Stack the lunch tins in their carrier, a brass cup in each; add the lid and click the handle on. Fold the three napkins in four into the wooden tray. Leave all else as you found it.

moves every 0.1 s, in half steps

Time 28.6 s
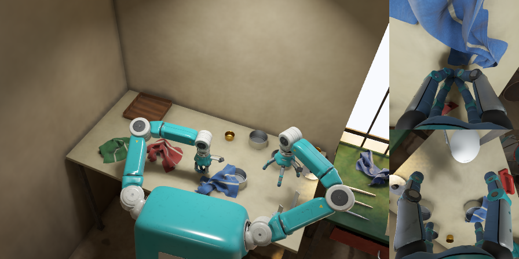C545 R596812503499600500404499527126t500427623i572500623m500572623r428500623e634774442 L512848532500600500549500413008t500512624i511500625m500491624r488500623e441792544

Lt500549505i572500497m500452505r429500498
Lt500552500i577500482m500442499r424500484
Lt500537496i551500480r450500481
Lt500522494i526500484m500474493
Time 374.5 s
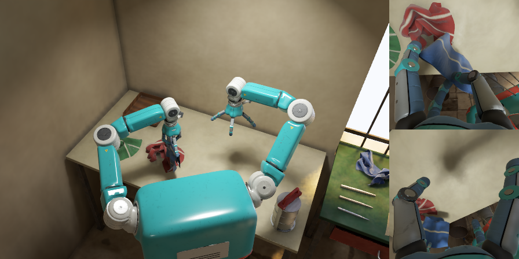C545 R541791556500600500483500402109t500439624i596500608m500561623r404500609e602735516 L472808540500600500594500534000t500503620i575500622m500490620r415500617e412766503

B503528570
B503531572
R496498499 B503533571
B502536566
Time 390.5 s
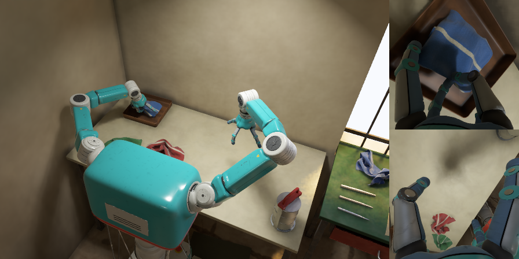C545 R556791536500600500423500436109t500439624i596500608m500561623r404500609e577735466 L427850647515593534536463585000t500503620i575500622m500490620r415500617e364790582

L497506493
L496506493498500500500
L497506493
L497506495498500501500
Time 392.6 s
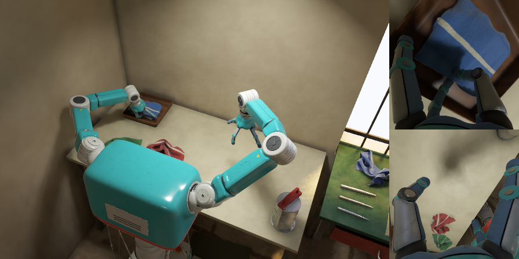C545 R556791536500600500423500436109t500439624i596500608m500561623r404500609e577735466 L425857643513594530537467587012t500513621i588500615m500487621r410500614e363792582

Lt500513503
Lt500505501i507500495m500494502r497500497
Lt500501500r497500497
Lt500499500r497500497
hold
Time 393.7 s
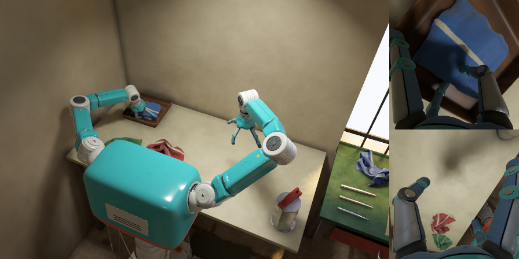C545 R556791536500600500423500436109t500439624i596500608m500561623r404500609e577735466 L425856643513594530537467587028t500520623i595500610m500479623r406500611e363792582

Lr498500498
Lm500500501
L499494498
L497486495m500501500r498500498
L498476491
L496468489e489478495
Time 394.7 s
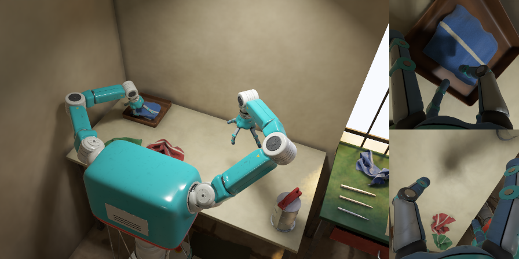C545 R556791536500600500423500436109t500439624i596500608m500561623r404500609e577735466 L423846639513595530537468587027t500520623i595500610m500480623r408500612e359786581

L501458486489500504500
L501458486488500506500
L502458484488500506500
L502456484487500503500
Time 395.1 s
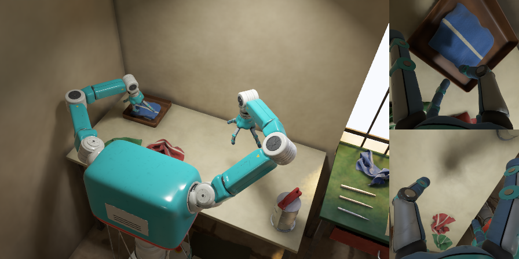C545 R556791536500600500423500436109t500439624i596500608m500561623r404500609e577735466 L424838636509597522538476589027t500520623i595500610m500480623r408500612e361782581

L502458484486500505500
L504458484488500506500
L504460484489500504500
L501464486489500504500
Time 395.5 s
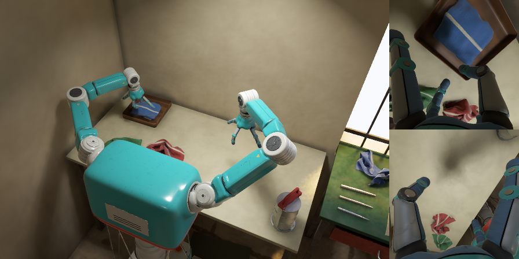C545 R556791536500600500423500436109t500439624i596500608m500561623r404500609e577735466 L424829633506599513539486591027t500520623i595500610m500480623r408500612e364778582

L500470490491500504500
L502478492495500503500
L501486494498500501500
hold
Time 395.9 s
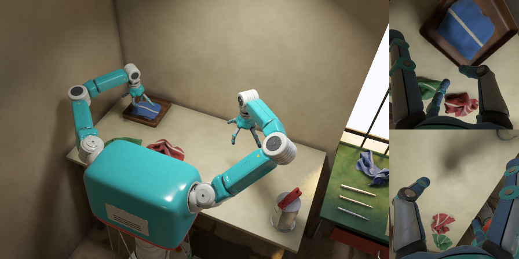C545 R556791536500600500423500436109t500439624i596500608m500561623r404500609e577735466 L424825631504600508539491592027t500520623i595500610m500480623r408500612e366776582

hold
hold
L505496487500502500500t500508500m500492500
L512492474500504500500t500516500m500484500
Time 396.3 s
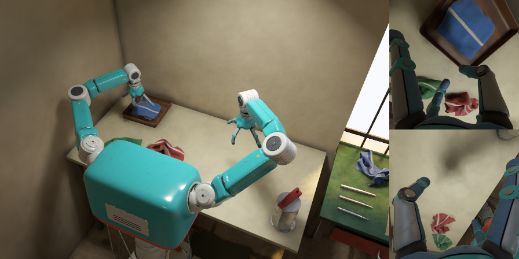C545 R556791536500600500423500436109t500439624i596500608m500561623r404500609e577735466 L425825630504600508540491591030t500522623i595500610m500479623r408500612e366776582

L519490461500506502500t500520500m500480500
L525488453498508501500
L529488445498510501500
L530488443498510501500
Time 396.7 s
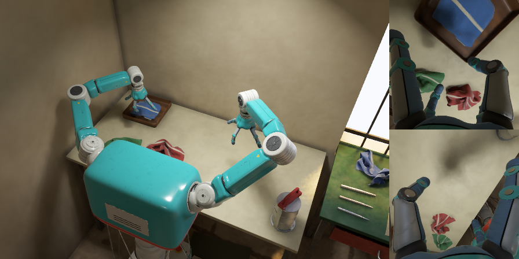C545 R556791536500600500423500436109t500439624i596500608m500561623r404500609e577735466 L430823620503600507545493589067t500541623i595500610m500460624r408500612e366775582

L533486440498510501500
L535486438498512501500
L533488440498512501500
L532488442498510501500e514490503
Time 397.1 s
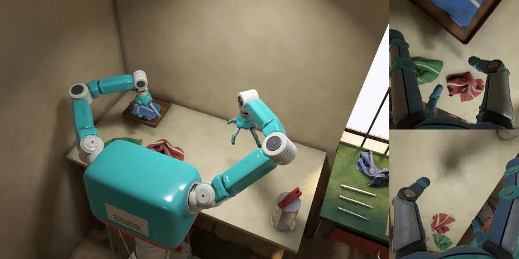C545 R556791536500600500423500436109t500439624i596500608m500561623r404500609e577735466 L437821607502600505552495585069t500542623i595500610m500459624r408500612e368774583

L532486442498510500500e516488504
L533488440498510500500e519492505
L533488440498512501500e523492505
L533488440498512501500
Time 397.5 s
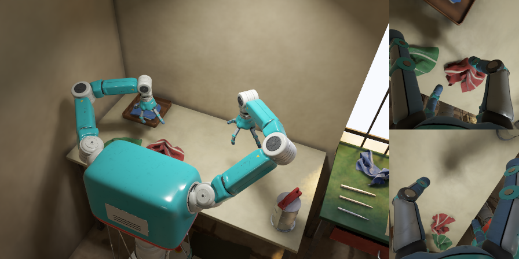C545 R556791536500600500423500436109t500439624i596500608m500561623r404500609e577735466 L444819595502600504559496581069t500542623i595500610m500459624r408500612e372772584

L533486440498510501500
L531488439496510501500
L532486442498510501500
L532488444498510501500
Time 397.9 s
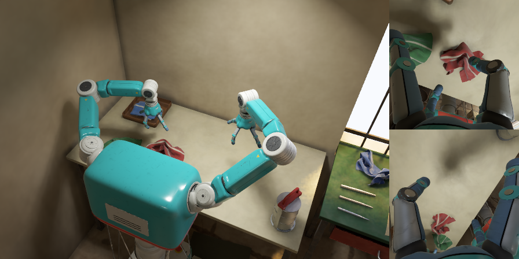C545 R556791536500600500423500436109t500439624i596500608m500561623r404500609e577735466 L451816582501600502565498576069t500542623i595500610m500459624r408500612e379770585

L529488447498510501500
L524490452498508501500
L516492465498506500500
L511494478500504500500
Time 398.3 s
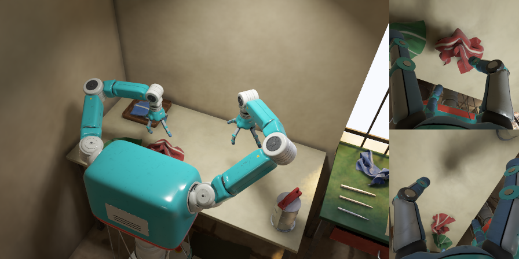C545 R556791536500600500423500436109t500439624i596500608m500561623r404500609e577735466 L457815572500600500570500572069t500542623i595500610m500459624r408500612e386769586

L505496487500502500500
hold
hold
hold
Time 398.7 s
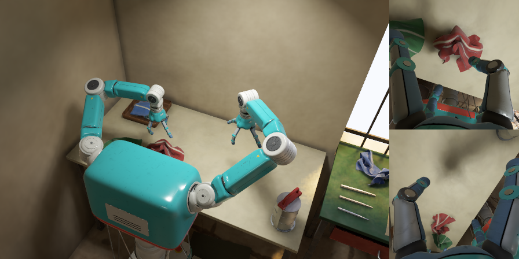C545 R556791536500600500423500436109t500439624i596500608m500561623r404500609e577735466 L457814570500600500570500571069t500542623i595500610m500459624r408500612e387768586

R491502504500494500500t500509500m500492500 L496498499500496500500t500491500i501500499m500509500
R481508510500486500500t500512500m500489500 L492500498500492500500t500497499m500504499
R472514516500478500500t500511500m500489500 L490502498500490500500t500489498i499500500m500516497r498500498
R464516520500472500500m500489500 L488504497500488500500t500495500i502500498m500506500r496500496
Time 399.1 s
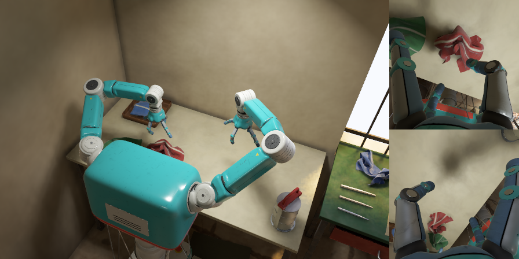C545 R553793538500600500430500429089t500449624i596500608m500552623r404500609e576735469 L456815570500600500567500574057t500536623i594500611m500466623r408500612e386769585

R460520523500468500500t500503500m500489500 L484504496500486500500i502500498
R455522526500466500500t500503500m500488500 L482506496500484500500m500500501
R455524526500466500500t500506500m500488500 L482506496500482500500t500490497i501500499m500514495r497500498
R457522527502466500500t500508500m500488500 L484504496500482500500t500498500i503500497m500501500r496500496
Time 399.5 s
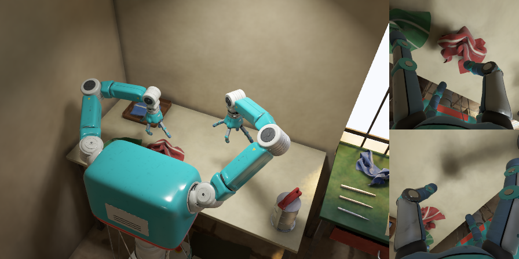C545 R543798544500600499449500414072t500454624i596500608m500539623r404500608e573736478 L453817570500600500557500582044t500530623i593500611m500472622r407500612e383769585

R457524527502466500500t500509500m500488500 L485504494500482500500i502500498r497500497
R455522526500466500500t500512500m500494500e478504542 L485506494500482500500i502500498r497500497
R457522527500466500500t500513500m500494500e476504542 L482506496500484500500
R457522527500466500500t500503499m500495499 L482504496500484500500i502500498r499500499
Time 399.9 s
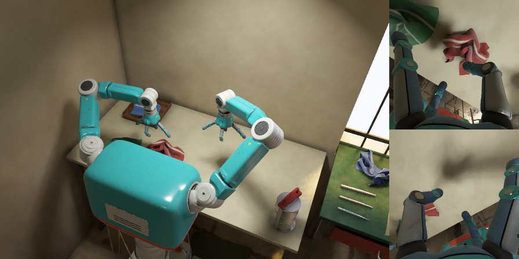C545 R534804550501600500474500404049t500467624i596500608m500529624r404500609e569737488 L449818569500600500546500589045t500529623i592500612m500471623r404500609e379769585

R455524524500466500500t500509497i499500501m500483495r502500502 L484504496500484500500i502500498m500499500
R455524526500466500500t500505499i500500501m500495499r500500501 L484506496500484500500i502500498
R457524527500466500500t500512497i499500501m500489496r503500503 L484506496500482500500
R457522527502466500500t500498501i501500500m500505502r499500499 L484504496500482500500
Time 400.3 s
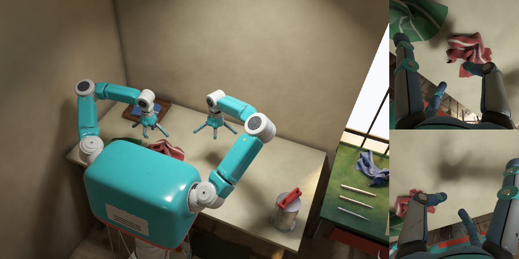C545 R524810557501600500499500400030t500476622i596500609m500519621r404500609e564741497 L446820569500600500534500594046t500529623i590500614m500471623r404500608e376769584

R455522526501466502500t500498501m500508502 L484504496500484500500
R455522526500466500500t500496502 L482506496500484500500i504500497
R457524527500466500500m500505501 L482506496500482500500
R455522526500466500500 L485504494500484500500
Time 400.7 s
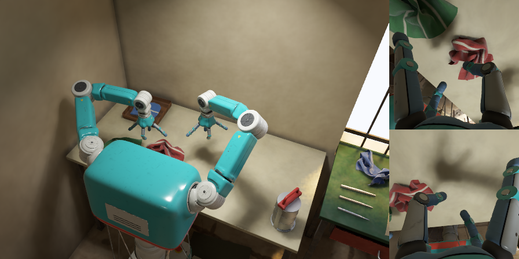C545 R515815563500600500525500403039t500473623i597500608m500526623r406500610e558745506 L443822568500600500522500598046t500529623i592500612m500470623r404500608e372770583

R458524523500466500500 L485504494500484500500i503500497
R460522521500466500500 L482506496500482500500i503500497
R461522520502466500500 L482506496500482500500i503500497
R463522518502466500500 L485504494500484500500
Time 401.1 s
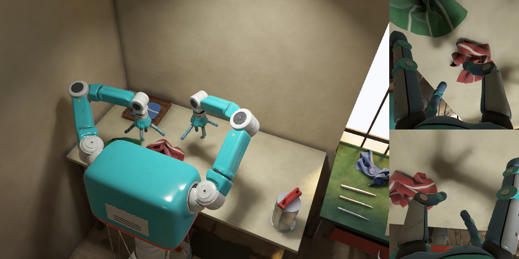C545 R506821568500600500550500413039t500473623i597500608m500526623r406500610e551751514 L439824568500600500509500600046t500529623i593500612m500470623r404500608e368770582

R463522518500466500500 L485504494500484502500e487494495
R465522518500466500500 L482506496500482502500
R465522517500466500500 L482506496500482500500
R464522514500468500500 L484506496500484500500
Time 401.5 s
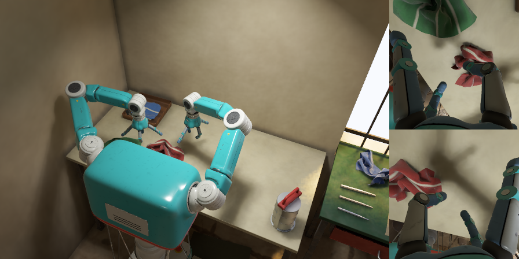C545 R498827572500600500570500429039t500473623i597500608m500526623r406500610e545756519 L436825567500600500496500600046t500529623i593500611m500470623r404500608e365769581

R463520516500466500500 L484504496500484500500
R463520516500466500500 L482504496500484500500
R464522514500466500500 L484506496500484500500
R464522514500466500500 L484506496500482500500
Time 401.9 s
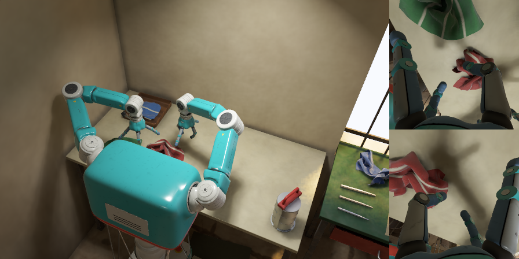C545 R490832576500600500586500449039t500473623i597500608m500526623r406500610e538762524 L432827566500600500483500599046t500529623i593500611m500470623r404500608e361770579

R465522517500466500500 L485504494500482500500
R463520518502466500500 L485504494500484500500
R466520515502470500500 L484504496500486500500
R473516512500474500500 L486504497500488500500
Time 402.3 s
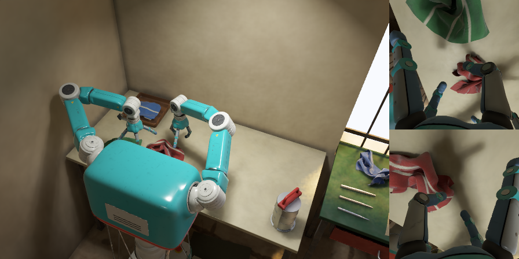C545 R483837580500600500596500472039t500473623i597500608m500526623r406500610e531768527 L429829566500600499471501596046t500529623i593500611m500470623r404500608e358770578

R480510508500480500500 L490502498500490500500
R486506505500488500500 L494500499500492500500
R493502503500494500500
hold
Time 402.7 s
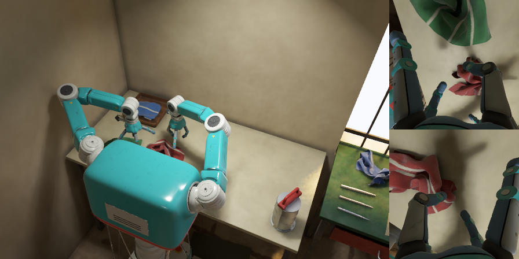C545 R479839582500600500598500483039t500473623i597500608m500526623r406500610e527771528 L428829566500600499466501594046t500529623i593500611m500470623r404500608e357770577

hold
R499502498500494500500t500504500m500497500
R499506498500486500500t500506498i499500501m500492498r499500499
R499510498500480500500t500503500i499500500m500497500r498500498
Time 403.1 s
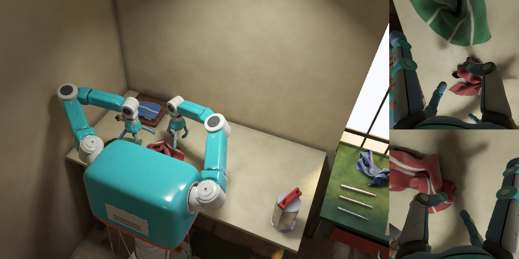C545 R479840582500600500599500488034t500476623i596500608m500524623r406500610e527771529 L428829566500600499466501594046t500529623i593500611m500470623r404500608e357770577

R499512498500476500500t500507498i498500502m500491497r499500499
R499514498500472500500t500499501i501500500m500501501r498500498
R499516498500468500500m500502501r497500497
R499516498500468500500
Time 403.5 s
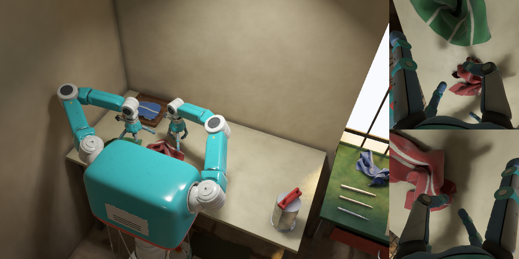C545 R479844581500600500600500509029t500478623i596500609m500521622r406500611e527774529 L428829566500600499466501594046t500529623i593500611m500470623r404500608e357770577

R497516497500468500500
R497516497500468500500r498500498
R499518498500468500500
R499518498500468500500m500501500
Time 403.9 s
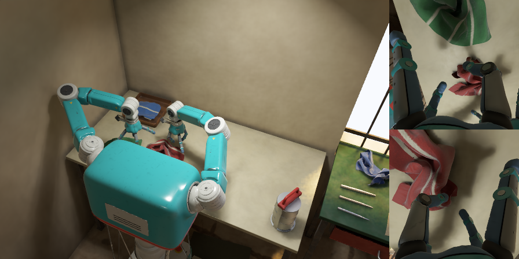C545 R479848581500600500595500533032t500477623i595500610m500522623r407500611e527777529 L428829566500600499466501594046t500529623i593500611m500470623r404500608e357770577

R499516498500468500500r498500498
R499514498500472500500
R499512498500476500500
R499508498500482500500r498500498
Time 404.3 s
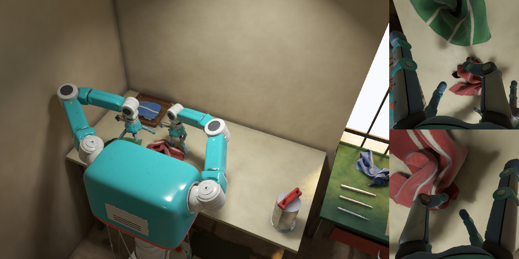C545 R478852581500600500585500552033t500477623i595500610m500523623r408500612e527780530 L428829566500600499466501594046t500529623i593500611m500470623r404500608e357770577

R499504498500488500500
R499500498500494500500r498500498
Rr495500496
hold
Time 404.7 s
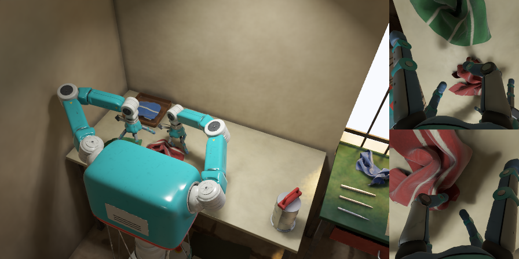C545 R478853581500600500582500557033t500477623i595500610m500523623r408500613e527781530 L428829566500600499466501594046t500529623i593500611m500470623r404500608e357770577

hold
R500500498t500505500m500495500
R499502496
R497506493t500502500m500498500
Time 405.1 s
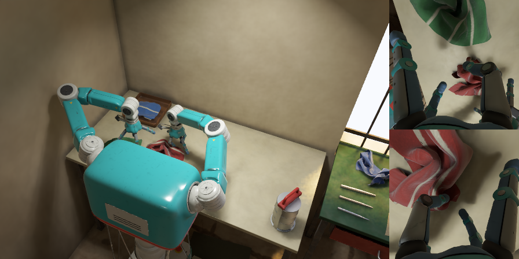C545 R478853580500600500582500557027t500480623i595500610m500520623r404500609e527781530 L428829566500600499466501594046t500529623i593500611m500470623r404500608e357770577

R497508493t500506498i500500499m500492497r501500500
R497508493500498500500t500501500i501500499m500499500r499500499e498496500
R497508493t500505498i501500499m500493497r500500499e498496500
R497506493t500498501m500502502r498500498e500502500
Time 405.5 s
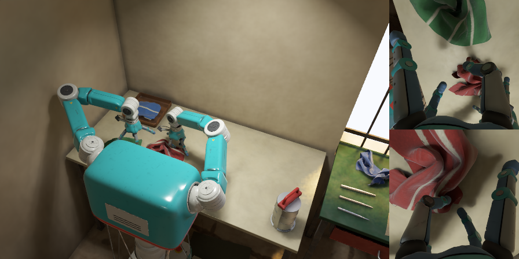C545 R478856579500600500582500558019t500484622i594500611m500516622r406500611e527781530 L428829566500600499466501594046t500529623i593500611m500470623r404500608e357770577

Ri503500497m500502501r497500497
R499498498r498500498
L499498498
Ri502500498
Rr498500498
R500498498r498500498
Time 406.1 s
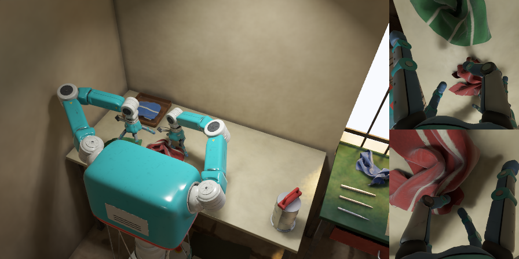C545 R478856579500600500582500558023t500482623i593500611m500518623r408500612e527781530 L428829566500600499466501594046t500529623i593500611m500470623r404500608e357770577

R500504498i502500498r498500498
R498510500r498500498
R498512500
R499512498i502500498
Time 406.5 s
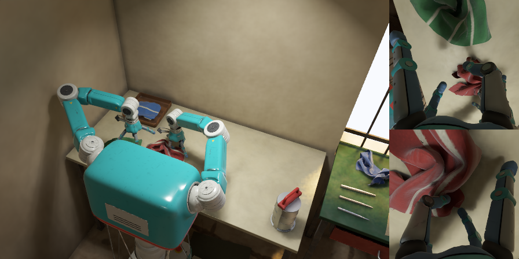C545 R477859579500600500582500558023t500482623i592500612m500518623r410500614e527783530 L428829566500600499466501594046t500529623i593500611m500470623r404500608e357770577

hold
Ri504500496r496500497
hold
hold
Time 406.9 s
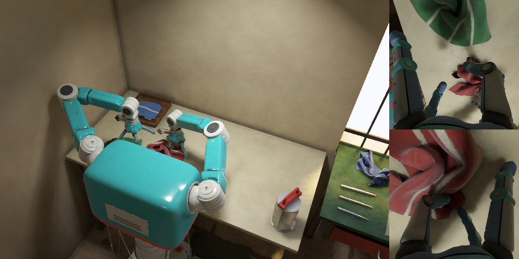C545 R477860579500600500582500558023t500482623i592500612m500518623r408500612e527783530 L428829566500600499466501594046t500529623i593500611m500470623r404500608e357770577

R500500498r497500497
R500502498r497500497
R500504500r497500497
R498504500
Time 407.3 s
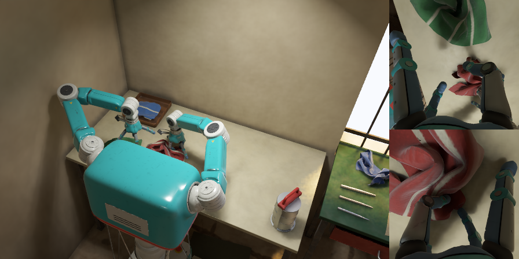C545 R478861579500600500582500558023t500482623i592500612m500518623r407500612e526784530 L428829566500600499466501594046t500529623i593500611m500470623r404500608e357770577

R499504498
R500504498
R500504498
hold
R502504500
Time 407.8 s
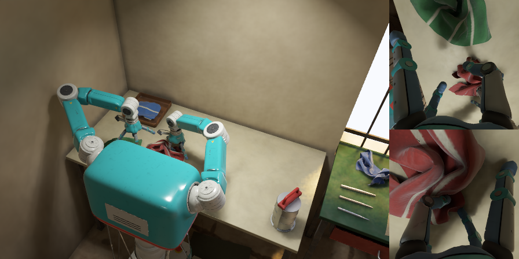C545 R477861579500600500582500558022t500483623i592500612m500518623r407500611e526784530 L428829566500600499466501594046t500529623i593500611m500470623r404500608e357770577

hold
hold
Rm500500501
hold
Rt500498501
R500504498m500501501
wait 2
Rt500504500m500495500
hold
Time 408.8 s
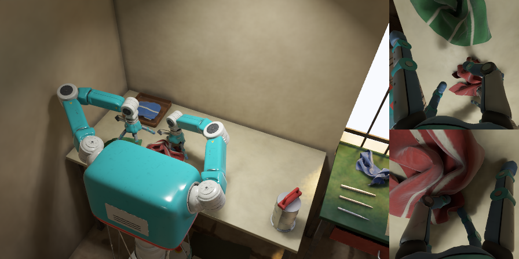C545 R477861579500600500582500558020t500483623i592500612m500517623r407500611e526784530 L428829566500600499466501594046t500529623i593500611m500470623r404500608e357770577

Rt500504500m500495500
Rt500504500m500496500
Rt500504501m500496501
R500504498m500496501
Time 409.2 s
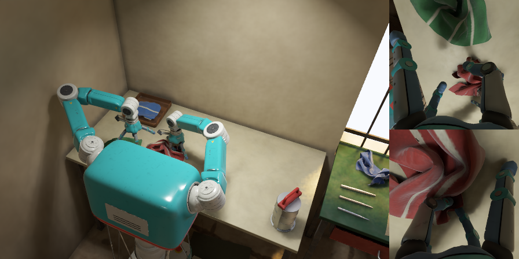C545 R477861579500600500582500558007t500489622i592500612m500510623r407500611e526784530 L428829566500600499466501594046t500529623i593500611m500470623r404500608e357770577

Rt500503501m500496501
Rt500504500m500495500
Rt500504500m500495500
Rt500502500m500496501
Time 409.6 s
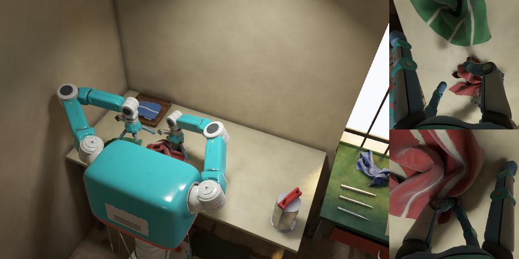C545 R477861579500600500582500558001t500492624i592500612m500506624r407500611e526784530 L428829566500600499466501594046t500529623i593500611m500470623r404500608e357770577

R500504498t500509495i503500497m500486492r498500498
Rt500519488i501500500m500475481r501500501
Rt500525483i498500502m500468472r504500503
Rt500524483i496500503r505500504
Ri495500504r505500504
